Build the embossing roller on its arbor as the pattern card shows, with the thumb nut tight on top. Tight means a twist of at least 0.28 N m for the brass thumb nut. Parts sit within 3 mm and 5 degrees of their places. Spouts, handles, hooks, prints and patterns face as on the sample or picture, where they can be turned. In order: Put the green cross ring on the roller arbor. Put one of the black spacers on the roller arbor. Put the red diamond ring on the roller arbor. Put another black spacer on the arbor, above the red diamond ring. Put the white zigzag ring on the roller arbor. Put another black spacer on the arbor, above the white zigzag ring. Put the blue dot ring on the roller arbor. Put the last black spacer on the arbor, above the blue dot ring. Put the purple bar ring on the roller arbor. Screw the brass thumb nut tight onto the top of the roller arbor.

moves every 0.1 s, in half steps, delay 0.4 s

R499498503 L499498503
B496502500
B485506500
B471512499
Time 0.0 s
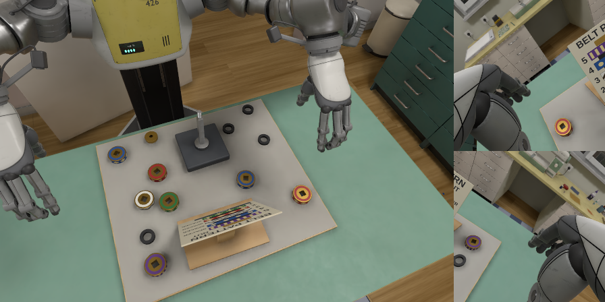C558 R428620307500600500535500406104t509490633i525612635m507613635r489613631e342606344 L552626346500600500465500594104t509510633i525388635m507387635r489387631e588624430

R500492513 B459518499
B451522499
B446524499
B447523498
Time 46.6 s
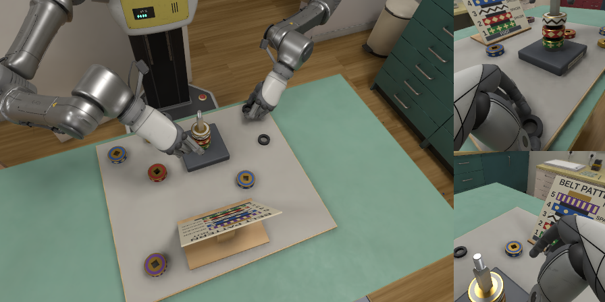C558 R483653346537587534568499427049t511506634i516596635m507547579r489543571e372640378 L525682401451587508517500599020t515477622i518429624m507453580r489457571e594646502

R492506479 L497482499t501491499i501506498m500500497r500500497
L493460494t500491499m500500497r500500497
L481440477t500495499i500504499m500500497r500500497
L466428455t500497500i500503500m500500497r500499497
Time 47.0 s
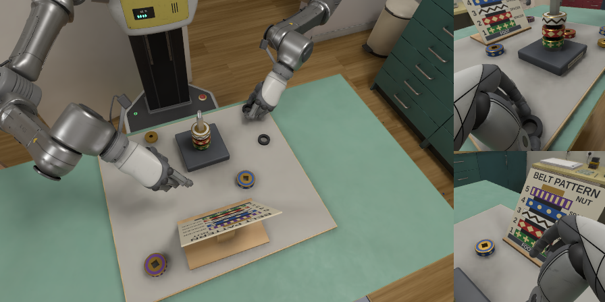C558 R478658330537586534569499428049t511506634i516596635m507547580r489543571e374642377 L525682401451587508517500599019t515477622i518430623m507453576r489457568e594646501

R498500501 L456424440m500500497
L449424432i501504499m500499498r500498499
L448424430t500497499m500499500r500499500
L449424432
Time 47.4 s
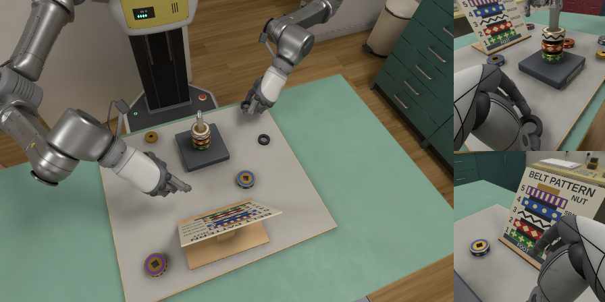C558 R478658329537587534569499427049t511506634i516596635m507547580r489543571e374642377 L522674398451587508517500599018t515476622i518430623m507453573r489457565e594644498

L449424432500500500500t500496499
L449426432t500496499
L452428435t500495499i500505498
L456434440t500495499m500500499r500500499
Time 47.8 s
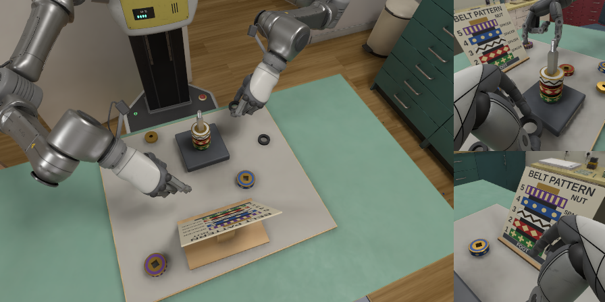C558 R478658329537587534569499427049t511506634i516596635m507547580r489543571e374642377 L512658383451587508517500599020t515477622i518429624m507452571r489455563e590641477

L466448455t500494499i501506497m500500498r500499498
L476466471t500493499i501507497m500500497
L491482486t500494499i501506498
Lt500496499i501503499
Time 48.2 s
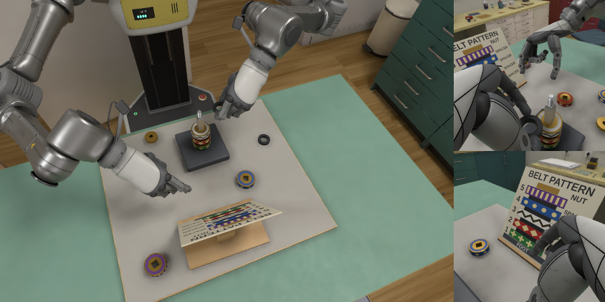C558 R478658329537587534569499427049t511506634i516596635m507547580r489543571e374642377 L501641367451587509517499599019t515476622i518430624m507452571r489455563e579631454

Lt500497499m500500501r500501501
Lt500497500i500503499m500500502r500501502
Lt500497500m500500503
hold
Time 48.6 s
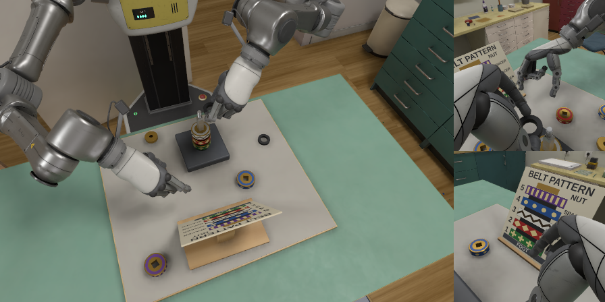C558 R477658329537586534569499427049t511506634i516596635m507547580r489543571e374642377 L498637362451587509517499599019t515476622i518430623m507452569r489454561e576629449

hold
R501496502 L501498504
hold
hold
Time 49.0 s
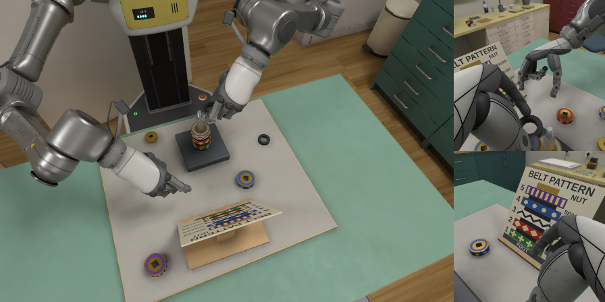C558 R477658329537586534569499427049t511506634i516596635m507547580r489543571e374642377 L498637362451587509517500599020t515477622i518430623m507452572r489455563e576629449

hold
L485500506
L469502509498500501500
L464506511
L467508510498500501500
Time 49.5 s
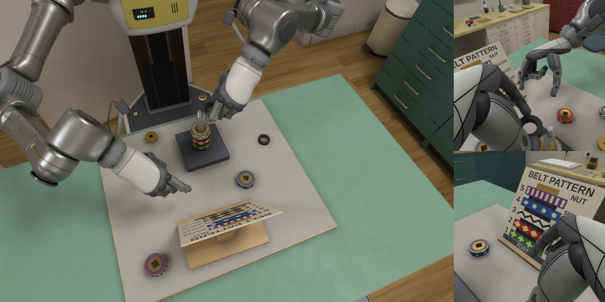C558 R478658329537586534569499427049t511506634i516596635m507547580r489543571e374642377 L498637362451587509517500599020t515477622i518430623m507452572r489455563e576629449

L479514508
L491518504e501508502
L499520503e501508502
L501520502
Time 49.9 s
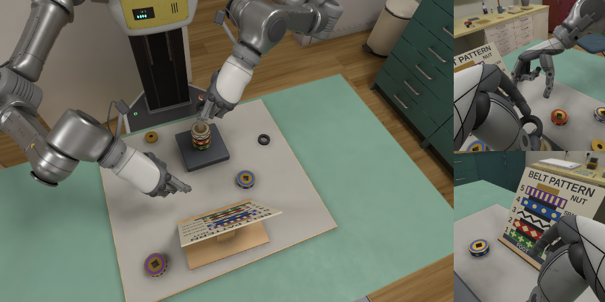C558 R478658329537586534569499427049t511506634i516596635m507547580r489543571e374642377 L492638364450587508517501599020t515477622i518430623m507452572r489455563e575630448

L499522503
L499524503
L499526503
L501530502
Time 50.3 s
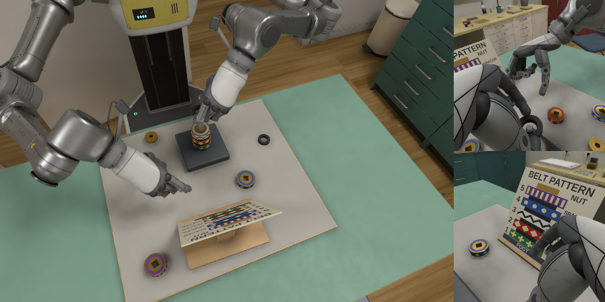C558 R478658329537586534569499427049t511506634i516596635m507547580r489543571e374642377 L491642364450586508517501599020t515477622i518430623m507452572r489455563e575631448

L501538502
L499546503
L499538503
L501524502
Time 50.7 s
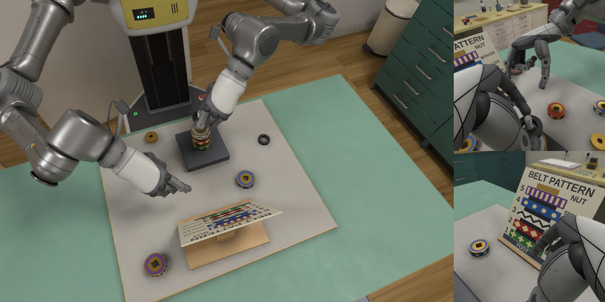C558 R478658329537586534569499427049t511506634i516596635m507547580r489543571e374642377 L490647364450586508517501599020t515477622i518430623m507452572r489455563e575635449

L501510502
L499502503
hold
hold
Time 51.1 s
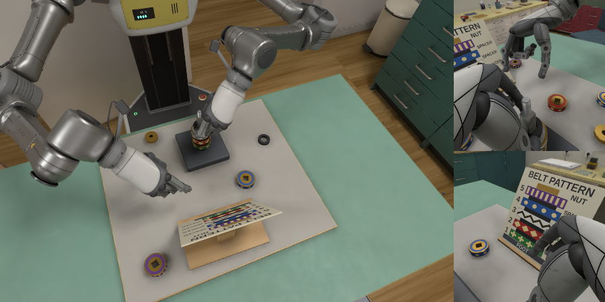C558 R478658329537586534569499427049t511506634i516596635m507547580r489543571e374642377 L490656364450586508517501599020t515477622i518430623m507452572r489455563e575641451

R505498502500504500500 Lt500497499i501502499r500500501
R514498503500510500500 L501498502500502500500t500499500i500501500
R523498504500516500500 Lt500501500i500499500r500500499
R529496504500520500500 Lr500500499
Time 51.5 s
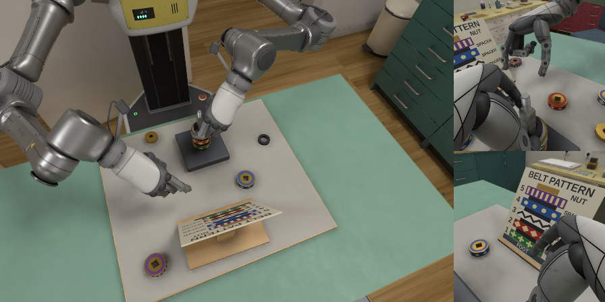C558 R478658329537586534569499427049t511506634i516596635m507547580r489543571e374642377 L490657364450586508517501599020t515477622i518430623m507452572r489455563e575642451

R536496506498526501500 Lt500501500i500499500
R541496506498530501500 L501494502t500501500i500499500
R543496505500530500500 L507480502t499503500i499497500
R544496505500530500500 L518466502t499506503i499492500m500501503r500501503
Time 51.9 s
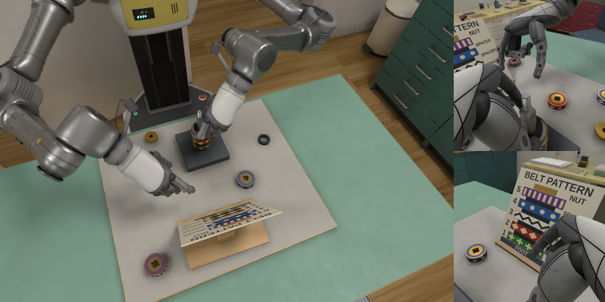C558 R481658329540586531562499422049t511506634i516595635m507547580r489543571e375641377 L490657364450586508518501598021t515478622i518428624m507452572r489455563e575641451

R547498506500532500500 L545458507t498508505i498488502m500501505r500501505
R550496507500536500500e551488494 L573464513t497511509i499487506m500501506r500501506
R551496506500536500500 L592488519t499505505m500500505r500501505
R550498509500536500500 L599516520t499504502
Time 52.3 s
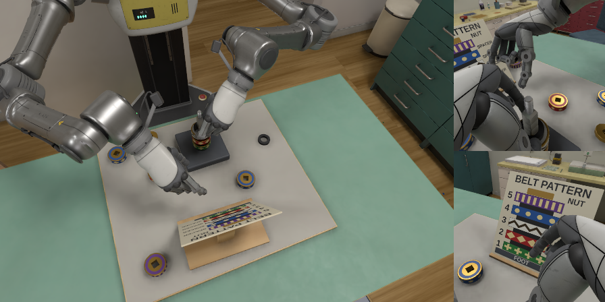C558 R490658329545586522545499410049t511506634i516595635m507547580r489543571e378638376 L491655364450586508518501598025t515480622i517426624m507452572r489455563e575641451

R548502510499536503500 L599538519t500500498
R545504511499538503500 L594552516t501497498m500500501r500500501
R540506515500538500500 L590558518t501497498
R537508518500536500500 L587558516501498497500
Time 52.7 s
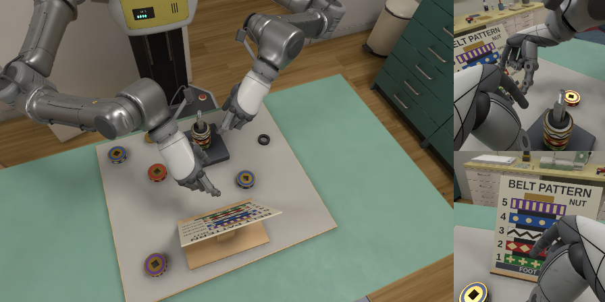C558 R501657330550586510521500402049t511506634i516595635m507547580r489543571e387634375 L507650366450586508518501598041t512490631i516411629m507453579r489457570e581636458

R532514522500536500500 L578560515
R529516526500536500500 L564560512
R524524529501536502500 L539552507
R520528531499536503500e563496515 L516540503
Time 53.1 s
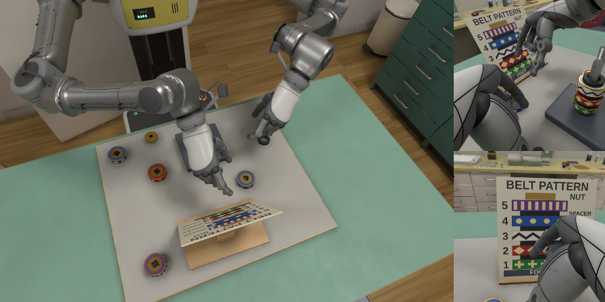C558 R512659332550587495490500400049t511506634i516595635m507547580r489543571e403631375 L530663370450586508517501598039t513487628i516411630m507453580r489457571e588641473

R513538534498534501500e559488514 L501522502
R507546531500530500500e550486513
R504544522500520500500e534498511 L496496501500500500500
R500536511e517510506
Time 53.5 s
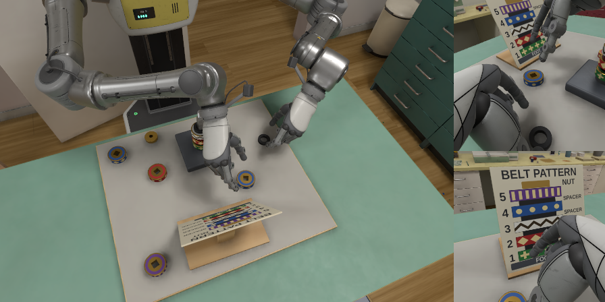C558 R517664337547587482464500407049t511506634i516595635m507547580r489543571e416630377 L540675372450587508517501599039t513487628i516411630m507453580r489457571e589645478

R497520503501502502500 Le500494494
hold
hold
hold
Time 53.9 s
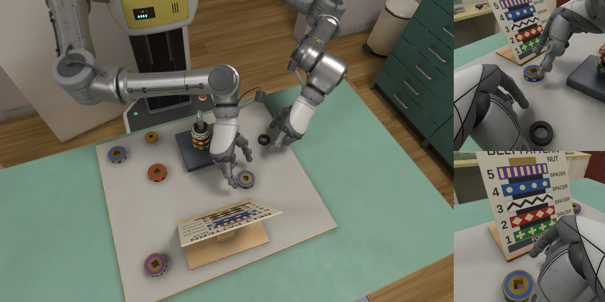C558 R519673341544586475451500413049t511506634i516595635m507547580r489543571e422628379 L540675372450586508517500599039t513487628i516411630m507453580r489457571e589645478

hold
hold
L496498501
R496498501
hold
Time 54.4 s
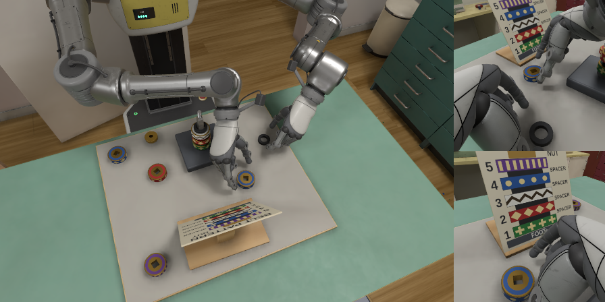C558 R519675341543587475450500413049t511506634i516595635m507547580r489543571e423629379 L540675372450586508517500599039t513487628i516411630m507453580r489457571e590644478

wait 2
R505512496499500498500t500502499i500496497
R510524492t501504498i500495496
R512528491t501504496i500495495
R511522494t501504495i500496495e515504507
R506514498t501504495i500496495e515498505 L496496501
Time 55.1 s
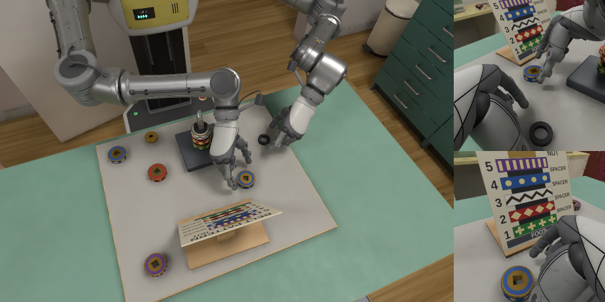C558 R519675341543587475450500413049t511506634i516595635m507547580r489543571e423629379 L540675372450586508517500599039t513487628i516411630m507453580r489457571e589644478

R502510499499502498500t501505495i500495495e512496504
R501508497t501506495i500495496e510494503
R499506496500500500500t501505496i500495498e510500503
R497502499t501503497i501496499
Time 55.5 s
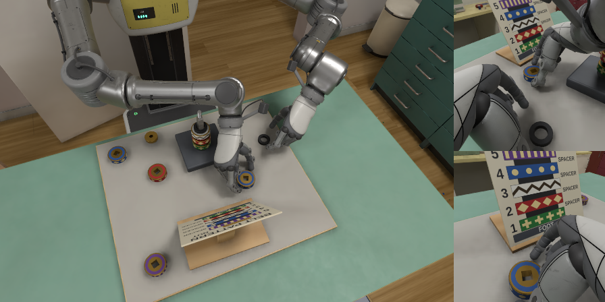C558 R522680339543587475451500413040t513511629i516587629m507547580r489543571e425631380 L540675372450586508517500599039t513487628i516411630m507453580r489457571e589644478

Rt501503499i501497500
Rt499500503i500498499
Rt500503503i500495498m500500499r500501499
Rt500506502i501492498m500500496r500500497
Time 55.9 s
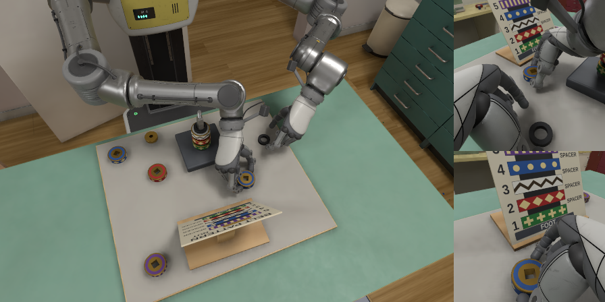C558 R522682339544586475450500413031t514517623i516581624m507547580r489543571e427630381 L540675372450586508517500599039t513487628i516411630m507453580r489457571e589645478

R498498501t500507500i501492498r500500497
R498482501t500508499i501491498m500500497r500500497
R496462501t500508498m500500497r500500497
R486432503500496500500t500509498m500500497r500500497
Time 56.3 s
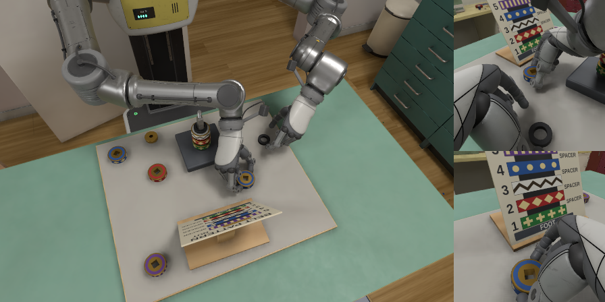C558 R522681339544586475450500413030t514518625i517580623m507547578r489544570e426630380 L540675372450587508517501599039t513487628i516411630m507453580r489457571e589644478

R472410506500492500500t500509498m500500497r500501497
R455402511499488498500t500509498m500500497r500501497
R440404512500484500500
R434404512500480500500t500508498m500500497r500501497e418460481
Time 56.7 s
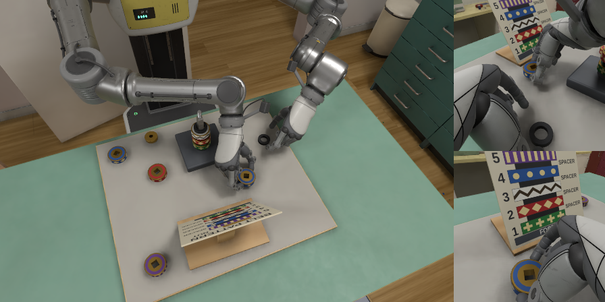C558 R522677339544587475450500413029t514518625i517579623m507547575r489543566e426628380 L540675372450586508517500599039t513487628i516411630m507453580r489457571e589644478

R434404512500480500500e422464486
R430408520500480500500
R426416532500478500500t500509499m500501498r500502499
R425434551500476500500
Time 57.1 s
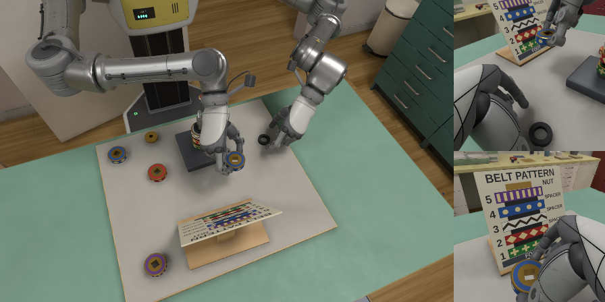C558 R510655341547586480461500408029t514518624i517579623m507547571r489545562e410615375 L540675372450586508517500599039t513487628i516411630m507453580r489457571e589644478

R425454567503476501500
R430476575503480501500
R441492576502482499500
R457502561500486500500
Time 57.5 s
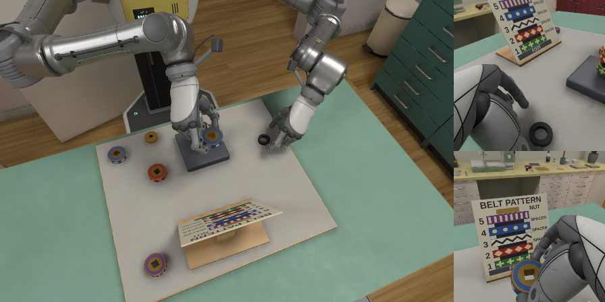C558 R496638348549586487476499403030t514518624i517579623m507548568r489547560e391607374 L540675372450586508517500599039t513487628i516411630m507453580r489457571e590644478

R471502543501490502500
R485500523
hold
hold
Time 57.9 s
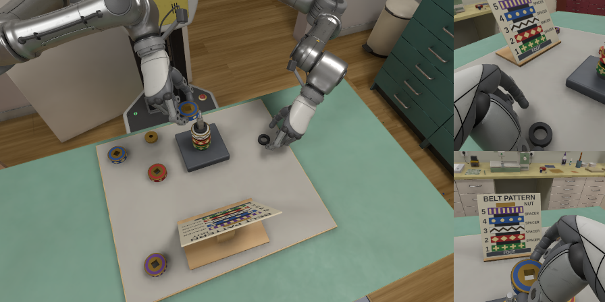C558 R484636362551586493488499401030t514518624i517579623m507548568r489547560e377606375 L540675372450586508517500599039t513487628i516411630m507453580r489457571e590645478

hold
hold
R511498500502498499500
R527500498
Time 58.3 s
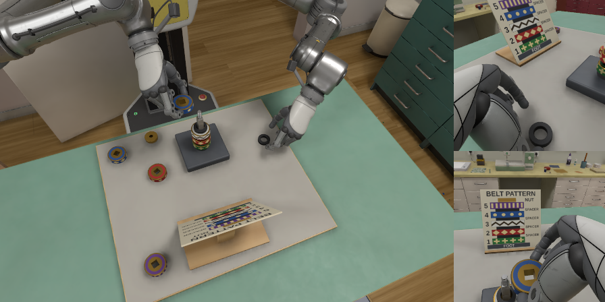C558 R482636365550586495490500400030t514518624i517579623m507548568r489547560e376606376 L540675372450586508517500599039t513487628i516411630m507453580r489457571e589645478

R539502496502498499500
R542502497502498499500
R527506498502498499500
R511512500t501509498i501493499
R501518502
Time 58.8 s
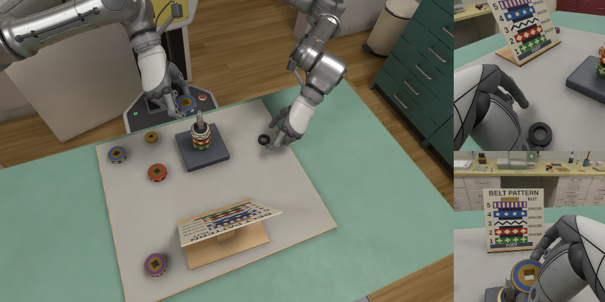C558 R486637365550586496491501400030t514518624i517579623m507548568r489547560e380606375 L540675372451587508517500599039t513487628i516411630m507453580r489457571e589644478

R499520503
R498522501
R496522501
R497522503
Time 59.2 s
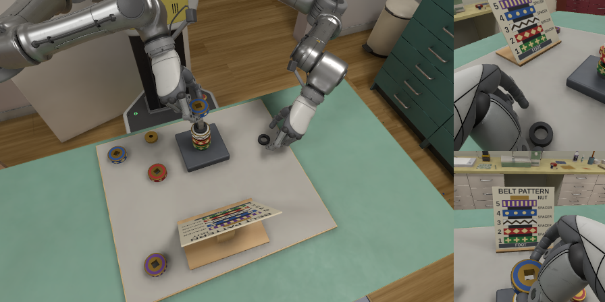C558 R492639364550587498492502400030t514518624i517579624m507548568r489547560e384608374 L540675372450586508517500599039t513487628i516411630m507453580r489457571e589644478

R497524503
R496532501
R498538501
R498532501
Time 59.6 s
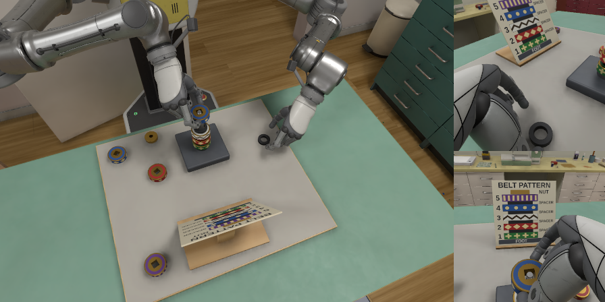C558 R492644364550586498492502400029t514518624i517580624m507548568r489547560e384611374 L540675372450586508517500599039t513487628i516411630m507453580r489457571e589644478

R496522501
R496510501
hold
hold
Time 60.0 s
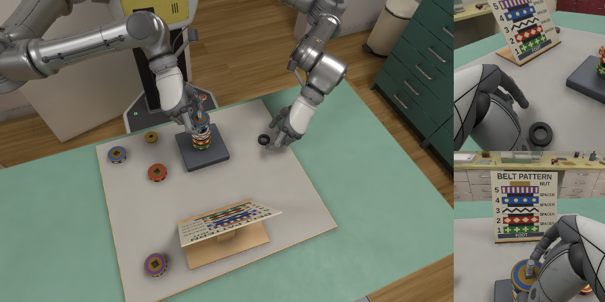C558 R492651364550586498492502400029t514518624i517580624m507548568r489547560e384614374 L540675372450586508517500599039t513487628i516411630m507453580r489457571e589644478

Rt500504500i500496499 L491514504t501497497i500503497
R499498503500502500500t500499500i500499500 L482530504t501495495i500505495
Rt500499501i500501500 L481532505i500505495
L482524504t501497497i501504497
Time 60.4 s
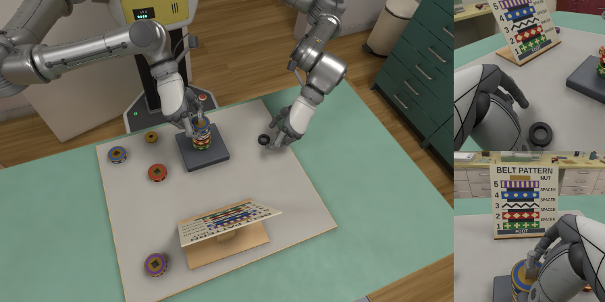C558 R492654364550586498492502400029t514518624i517580624m507548568r489547560e383616374 L540675372450586508517500599039t513487628i516411630m507453580r489457571e590644478

Rt500500502i500501500 L487516505i501504498
R496494501t500500501i500501500 L491508504i500504499
R490480502t499495505i500505502m500500501 L494504502t500498500i500505500
R478466500t498490508i500511508m500499506r500498505 Lt500496500i500504500
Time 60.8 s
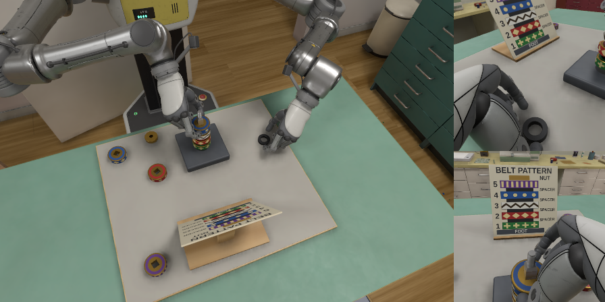C558 R492654364550586497491502400032t514516624i517581624m507548568r489547560e384616374 L537681372450586508517500599031t514482624i516417624m507453580r489457571e589648479

R451460489500502500500i500511510r500499505e455486506 Lt501495500i501505500
R426464472t498493503i500505507m500500507r500499506e430494511 Li501505500
R426484445500502500500t500497501i500503503m500500506r500499505e422500514 Lt501496501
R444506419500502500500t500501500m500500505r500499505e443510513 Lt500496501i500504501
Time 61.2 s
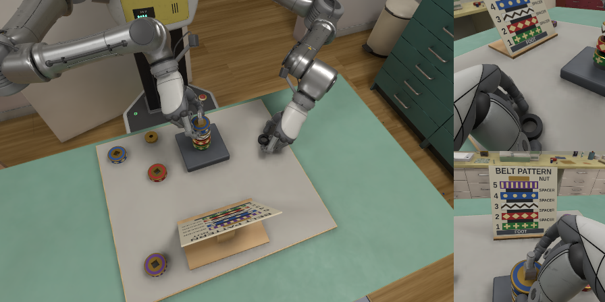C558 R491652364550586497492502400037t513513629i516585626m507548568r489547560e382614374 L536682373451587508517500599027t514481622i517423623m507453580r489457571e589649479

R465522402500504500500t500501500m500500503r500498504 Lt500499500i500505500
R476528396m500500502 L500498500i500501499
R482532394497504499500 L498484501t500495500i500503498m500500498r500500498
R482534394497504499500 L494466500t500492499i501506497m500500496r500500497
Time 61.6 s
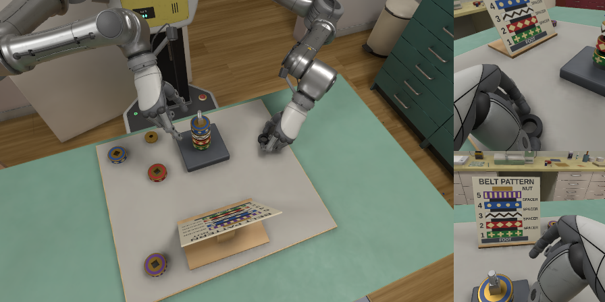C558 R479646358550586496490502400049t511505634i516594635m507547577r489545567e370613376 L536682373451587508517500599021t515478622i518427623m507453580r489457571e588649479

R480532396 L475442496t500494499i501504498r500500497
R480530396497504499500 L456428491t500498500i500502500m500500497r500500497
R480532396 L439422486t500498500i500502500m500500497r500500497
R482534396497504499500 L430422484t500497499m500500497r500500497
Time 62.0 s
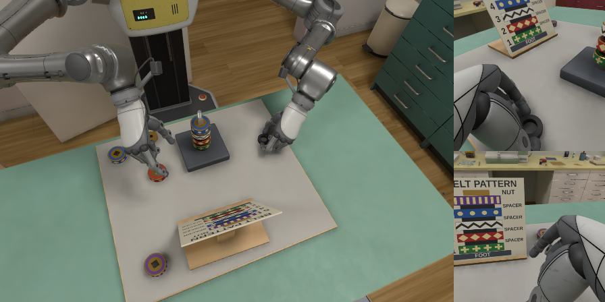C558 R473653333550587495488502401049t511506634i516596635m507547580r489543571e365618377 L536681372451587508517500599020t515477622i518429623m507453579r489457570e589648478

R484534395497504499500 L427424482t500496499i501504498m500500497r500499497
R483534397497504499500 L427422482t500495499i501505498m500500497r500499497
R484538406497504499500 L427422482500500500500t500495499i501506498m500500497
R487542419 L427424482t500494499i501506498m500500497r500499498
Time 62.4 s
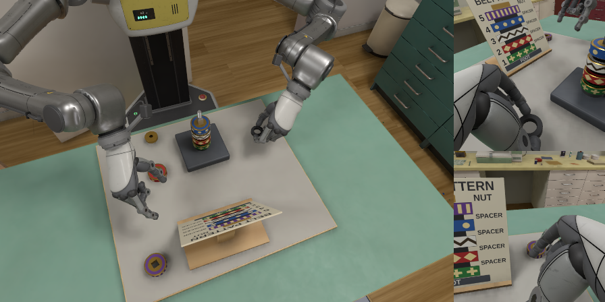C558 R468660311550587494486502401049t511506634i516596635m507547580r489543571e368623376 L526666370451587508517500599020t515477622i518429624m507453574r489457566e587642470

R494544451 L432428485t500493499m500499498r500499498e468462444
R499538479 L439434486t500492499i501507498m500499498e471458451
R501522497 L454448492t500493499i501506498r500499499e474470460
R501508504498502501500 L468466495t500496499i500504499
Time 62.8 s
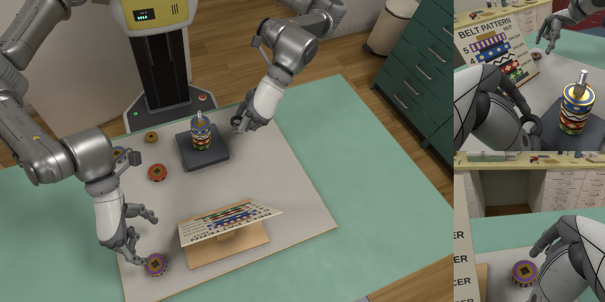C558 R465667291550586494485502401049t511506634i516596635m507547580r489543571e375627375 L512652366451587508517500599019t515476622i518429623m507453571r489456563e583637461

R501498504 L484482497t500497499i500503499m500500501r500500501
Lt500497499m500500503r500501502
Lt500496499r500501502
Lt500496499m500500502r500500502
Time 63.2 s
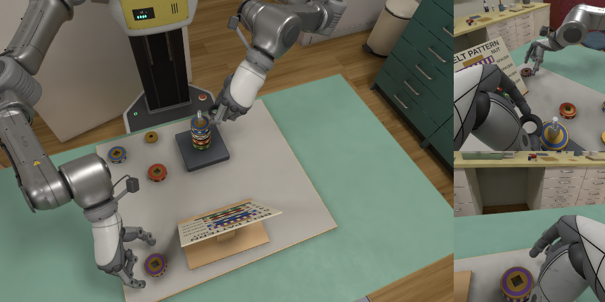C558 R464675284550586493484501401049t511506634i516596635m507547580r489543571e380631375 L499638363451587509517500599019t515476622i518429623m507452568r489454561e577628450

hold
hold
R501498504 L501498504
hold
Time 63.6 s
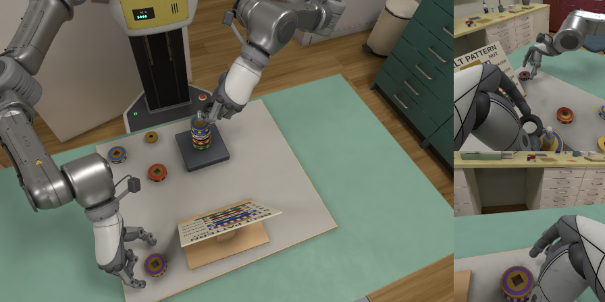C558 R464675284550586492483501401049t511506634i516596635m507547580r489543571e380631375 L498637362451587508517500599020t515477622i518429623m507452571r489455563e576628450

R501496504
R501496504
hold
hold
L485500506502500499500t500496500m500501501
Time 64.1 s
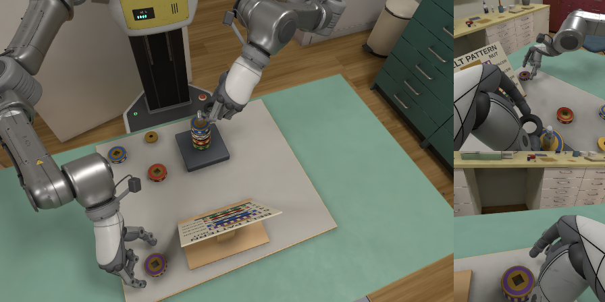C558 R465675284550586492483501401049t511506634i516596635m507547580r489543571e380631375 L498637362451587508517500599020t515476622i518429623m507452571r489455564e577628450

L471500509
L464504511501500497500
L467508510t500496499
L481514507
L493518505t499496499
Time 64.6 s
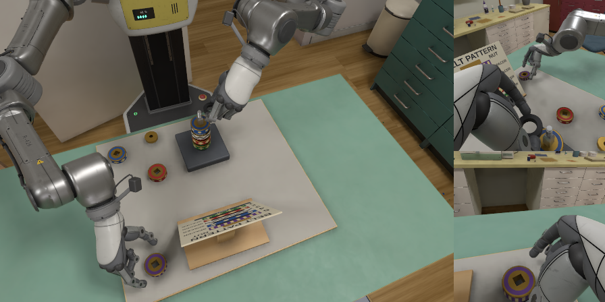C558 R465675284550586492483501401049t511506634i516596635m507547580r489543571e380631375 L496637363451587509517499599019t515476622i518429623m507453572r489455564e576628449

L499520503t499496499
L501522502t499496499
L499522503t499496499
L500522504t499496499
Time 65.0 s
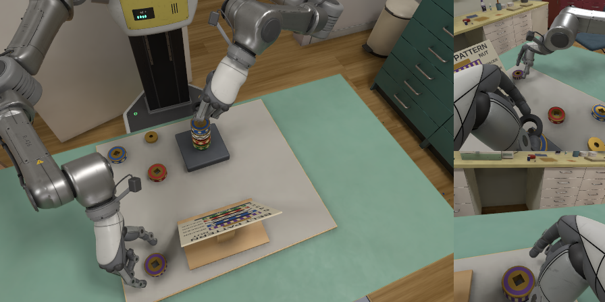C558 R465675284550586492483501401049t511506634i516596635m507547580r489543571e380631375 L491639364452587509517499599019t515476622i518429623m507453572r489455564e574629447

L501522504t499496499
L501524502t499496499
L501524502t499496499
L499520503t499497499
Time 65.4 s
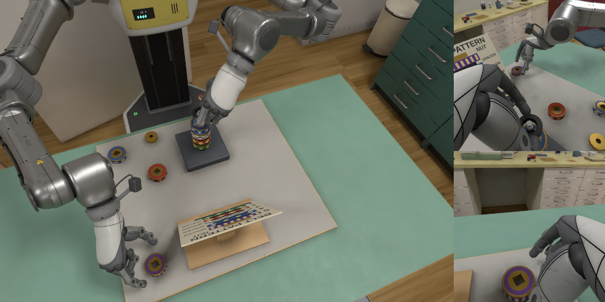C558 R465675284550586492483501401049t511506634i516596635m507547580r489543571e380631375 L491644364452587509517499599019t515476622i518429623m507453572r489455564e575632448

L499510503t499497499
Lt499497500
Lt499496500
Lt499496500
